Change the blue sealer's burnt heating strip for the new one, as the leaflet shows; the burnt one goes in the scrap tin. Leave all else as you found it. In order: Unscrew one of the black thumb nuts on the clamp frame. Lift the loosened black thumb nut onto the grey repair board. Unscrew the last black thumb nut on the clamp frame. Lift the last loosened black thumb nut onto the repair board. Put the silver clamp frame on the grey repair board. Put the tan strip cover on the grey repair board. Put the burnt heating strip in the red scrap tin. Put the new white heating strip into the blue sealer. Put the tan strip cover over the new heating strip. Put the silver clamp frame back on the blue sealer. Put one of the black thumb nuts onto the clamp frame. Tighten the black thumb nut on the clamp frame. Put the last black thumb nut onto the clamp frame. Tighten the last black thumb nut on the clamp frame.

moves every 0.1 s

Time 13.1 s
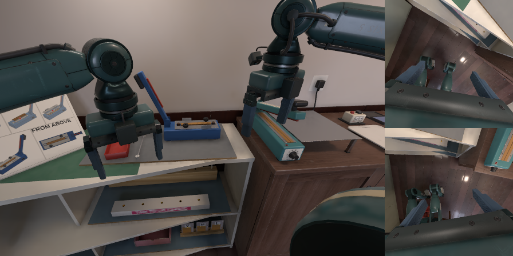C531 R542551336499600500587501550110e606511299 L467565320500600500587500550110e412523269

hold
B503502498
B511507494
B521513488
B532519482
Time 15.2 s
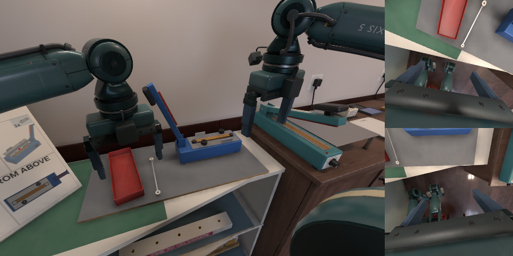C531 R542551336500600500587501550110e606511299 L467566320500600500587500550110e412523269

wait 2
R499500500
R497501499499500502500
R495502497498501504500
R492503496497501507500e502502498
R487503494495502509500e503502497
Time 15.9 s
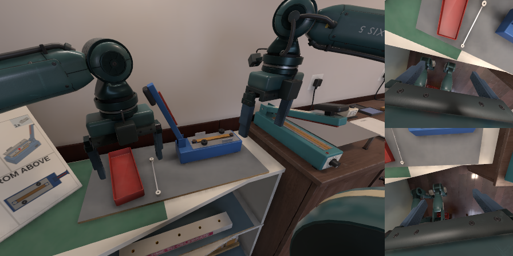C531 R540552335493600497587507549110e607512299 L467566320500600500587500550110e412523269

R483502492494502512500e503505499
R480501491493503514500e505507499
R478500490492504516500e506508498
R474497489490506519500e506509498
R471493490489507521500e506511498
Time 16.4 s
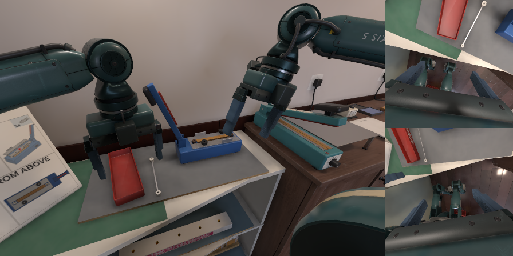C531 R528552330466593484584538539110e609515298 L467566320500600500587500550110e412523269

R469489490487508523500e506512499
R468484492485509525500e506513499
R467477494483511527500e506514499
R468472498481513527500e506516500
R470467504479515527500e506517501
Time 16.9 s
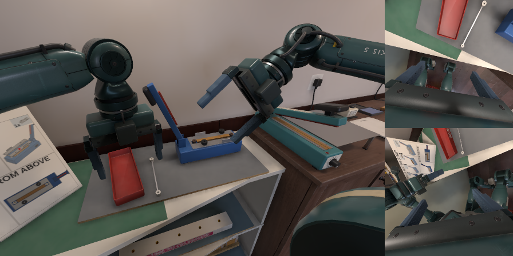C531 R511542326424559472560580505110e612522298 L467566320500600500587500550110e412523269

R474463511476517528500e505518501
R479462518473518528500e505519501
R485462526471519527500e504520502
R490465535467520526500e503519503
R496473543464521524500
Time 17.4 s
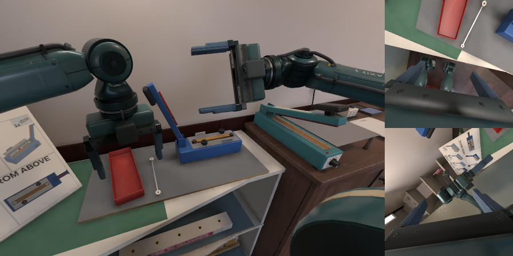C531 R501522338401502489508584446110e614532299 L467565320500600500587500550110e412523269

R500483550461521522500
R503496553458520519500
R504512554455519516500
R504529551453518512500
R501545545451516508500
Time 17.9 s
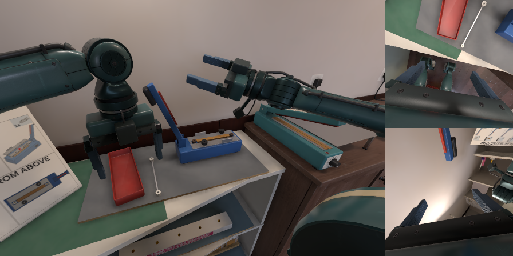C531 R502524366409481537460515409110e614542303 L467565320500600500587500550110e412523269

R498556535449514505500
R497561523449511502500
R498558511451509501500e494508509
R501548501453508500500e496502507
R504537493455507500500e497500505
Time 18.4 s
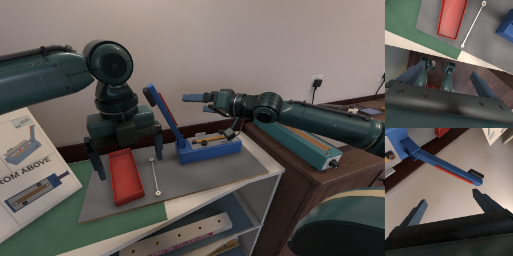C531 R502555376420524554444439445110e610549308 L467566320500600500587500550110e412523269

R506527486457506500500e498499504
R506517479459505501500e499497503
R505510471460502501500e499497502
R505506464461499499500e499496502
R504501459462496497500e497496504 Le500499499
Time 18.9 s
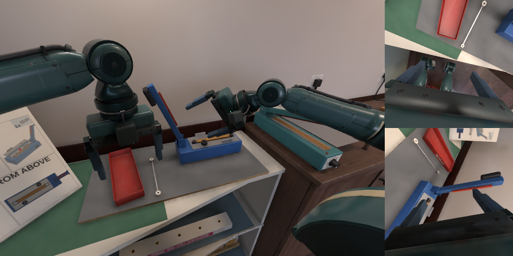C531 R505564362423558526441419507110e609548308 L467566320500600500587500550110e412523269

R503499461466495495500e494498510
R502501474476494491500e489500515
R501506488486495487500e484497518 Le500500500
R502508498493496486500e483496520
R503506504497497485500e482493518 Le500501500
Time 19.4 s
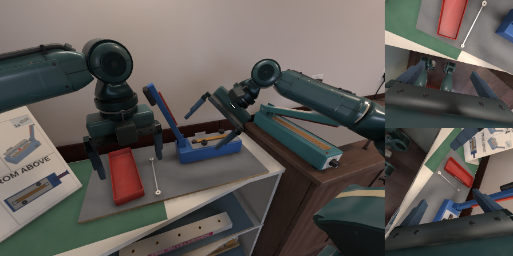C531 R507565350435576494427440532110e603546316 L467566320500600500587500550110e412523269

R504505505498497484500e482489516
R506502506499498484500e483486514
R508500506500500484500e484484512
R509497507501501484500e484484511
R510495506501501485500e486485509
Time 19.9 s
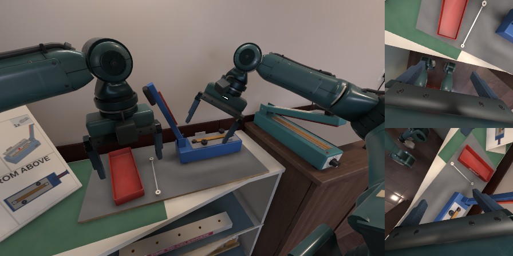C531 R511565353461592492412465531110e594538323 L467565320500600500587500550110e412522269

R511494506501501486500e487483507
R511493507502502486500e489483505
R511491506502503487500e489484504
R511490506502503489500e492486502
R511490505502503490500e493487501
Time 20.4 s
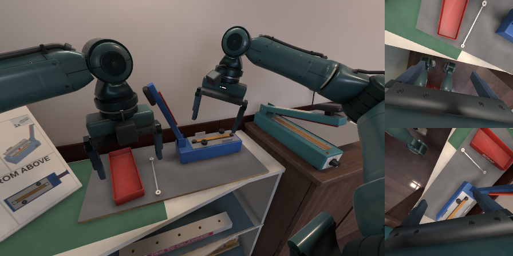C531 R517561357484599496407486534110e588530326 L467566320500600500587500550110e412523269

R510491504502503491500e493487501
R508491504502503492500e495489500
R507492503502502493500e495490500
R506494502501502495500
R505496501501501496500
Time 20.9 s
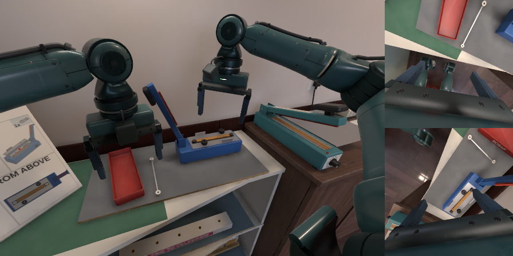C531 R521556359498600499407498538110e585524326 L467565320500600500587500550110e412523269

R503497501501501498500
hold
hold
hold
R501502503500508500460 L498500493
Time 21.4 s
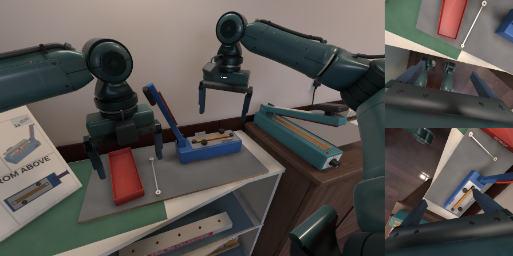C531 R522556359500600500408500540110e585524326 L467565319500600500587500550110e412523269

R502504506500519500460 L495500484
R502507510499532500460e499499500 L491500473
R503508512499541500460e499498500 L488500464
R503509514499547501460e498499501 L487500458
R504510515500551501460e499501501 L486500456
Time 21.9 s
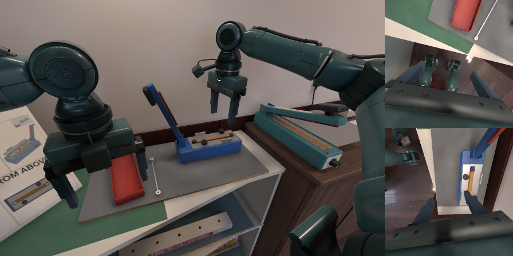C530 R524560366500600500457500590067e585523326 L462566302500600500587500550110e401522261

R504510516500552500460e497501502 L486500456
R504510515499551500500e497501502 L487500458
R504511515499551501500e497501502 L489500464
R505511516500552501500e497501502 L491500470
R504510516500552501500e496500502 L493499479
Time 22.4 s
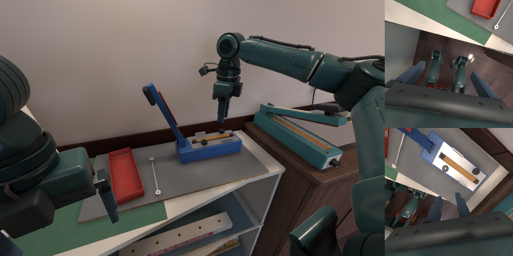C531 R526566374500600500551500586031e583524327 L456565282500600500587499550110e389522249

R504510515500552501500e497501502 L495499486
R504510515500551500500e495500503 L498500493
R504510516500551500500e494500503
R504510516500552501500e494501503
R504511516500552501500e494502503
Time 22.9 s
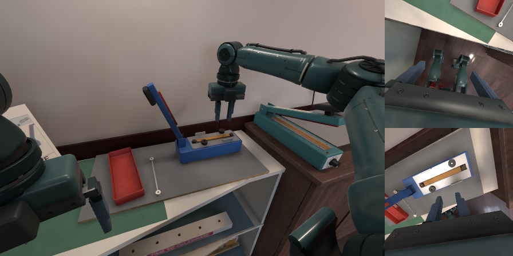C531 R528571382500600500600500505031e580524329 L455565280500600500587500550110e388522247

R504510515500552501500e493501504 L500500500
R504510515499552501500e493500503
R504510515500551501500
R504511515500551501500
R505510516500552501500
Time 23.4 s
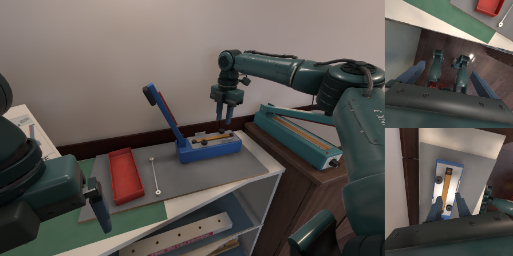C531 R530577391500600500560500420031e576525331 L455566280500600500587500550110e388522247

R504510516500552501500e490501504
R504510515500551500500e489500504
R504509515500549500500e489503504
R503509513500543501500e490503504
R503508511500536501500e491501503
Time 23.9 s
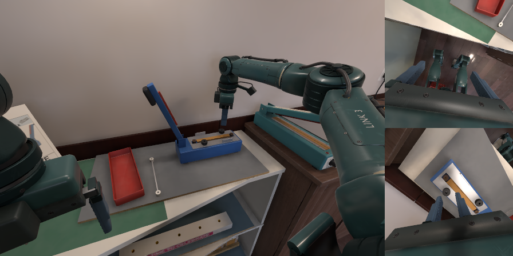C531 R532582399500600499475499403031e570527333 L455566279500600500587500550110e388522247

R502505508500526500500e493502502
R502503505500517500500e496503502
R501501502500508500500e499501500
R500500501501502500500
hold
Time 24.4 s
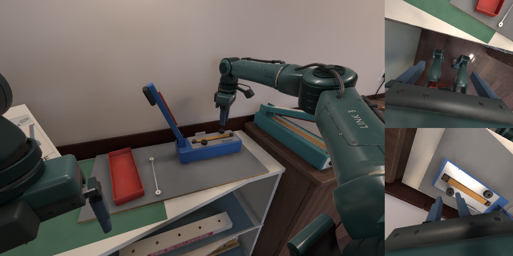C530 R533583401500600500455500411031e568527334 L455566280500600500587500550110e388522247

R500500500
R500501500500500500500
R499506499500502500500
R497513499500504500500
R497518500500505500500
R498520500500504500500
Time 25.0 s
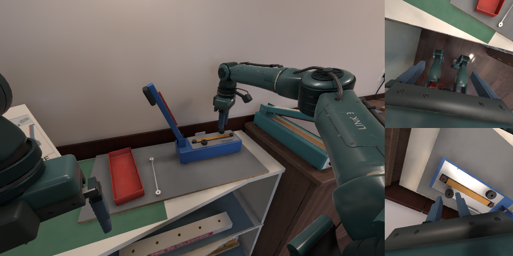C531 R532588400501600500450500413031e568529335 L455566280500600500587500550110e388522247

R499517500500502500500
R499512500
hold
R500501500
R500500500500500500480
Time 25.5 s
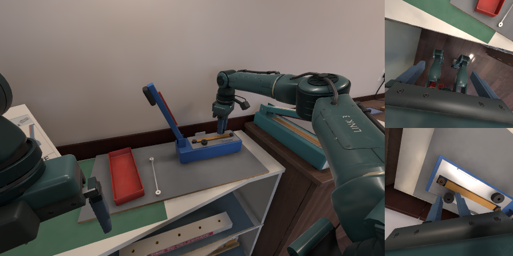C531 R531594400501600500449500414031e568531335 L455566280500600500587500550110e388522247

hold
hold
hold
hold
hold
R500500500500476500500
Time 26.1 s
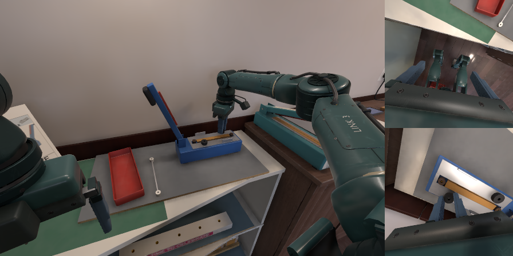C531 R531594400501600500453500412023e568531335 L455566280500600500587500550110e388522247

R500500500500451500500e500500500
R500500500500442499500
R500500500500441499500
R500500500501440499500
R500500500501440499500e501502501
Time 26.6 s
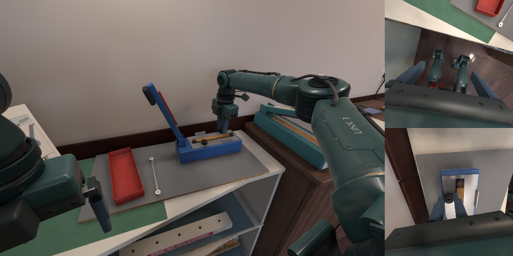C531 R531593400500600500556500417023e568533335 L455565279500600500587500550110e388522247

R500500500501441499500
R500500499501441499500e502501500
R500500499500441499500
R500500499500441499500
R500500499500441499500e500501500
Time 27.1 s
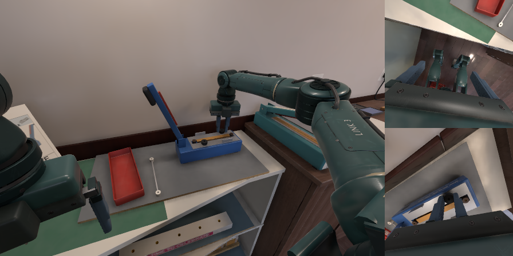C531 R531594400499600500599501514023e569534335 L455566279500600500587500550110e388522247

R500500499500441498500
R500500499501441498500
R500500500501440498500e499499500
R500500500501440498500
R500500500501441498500
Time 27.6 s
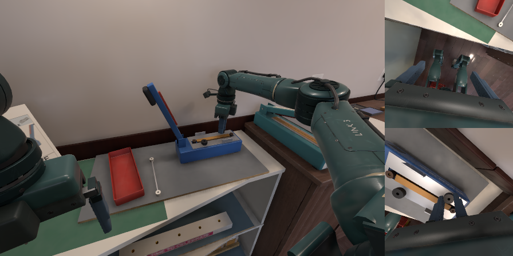C531 R531594400500600500530501595023e569535335 L455565279500600500587500550110e388522247

R500500499501441498500
R500500500501441499500e501499499
R500500500501441499500
R500500500501441499500
R500500500501441499500
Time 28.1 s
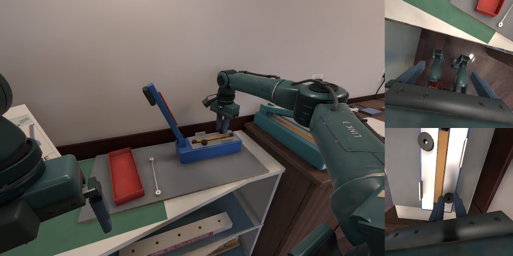C531 R531594400500600499427501569023e568536335 L455566280500600500587500550110e388522247

R500500500501441499500e502501499
R500500500501441499500
R500500500501445499510
R500500499500466500500
R500500500500488500500
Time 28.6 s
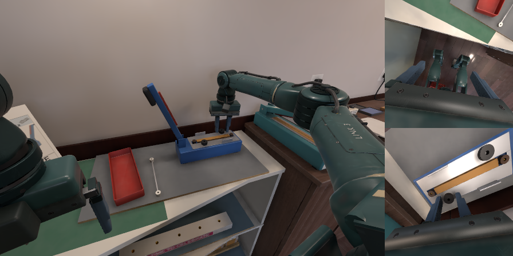C531 R531594400500600500400500490033e569537335 L455566280500600500587500550110e388523247

hold
R500500500500504500500
R500500500500525500500e499496500
R500500500500547500500
R499499500500557501500
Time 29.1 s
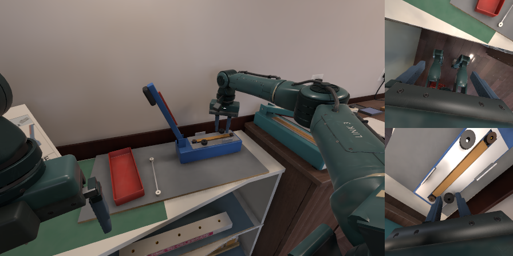C531 R531593400501600500407501536033e569536335 L455566280500600500587500550110e388522247

R500500500499558501500e499497499
R501500500499559501500
R500499500500560501500
R500500500500560501500e500498500
R500501500499559501500
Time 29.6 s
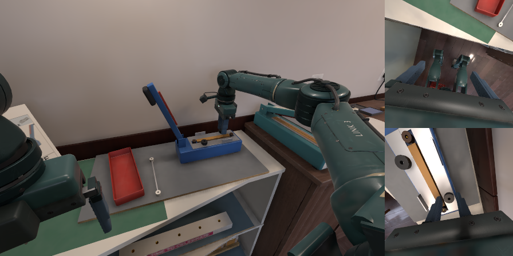C531 R532593400500600500492500600033e569535335 L455565280500600500587500550110e388522247

R499500500500558501500
R500500500500559501500e500497500
R500499500499559501500
R500499500499559501500
R500501500500559501500e500497500
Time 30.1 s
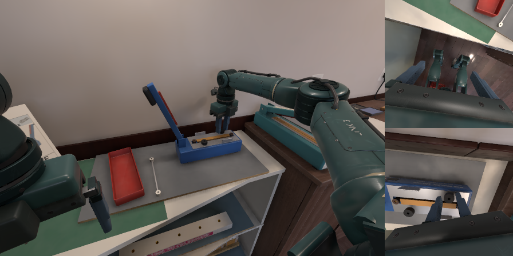C531 R531593400500600500586500551033e568535335 L455565280500600500587500550110e388522247

R500501500500559501500
R500500499499559501500
R500500500499559501500e498497500
R500500500500559501500
R500499500500559501500
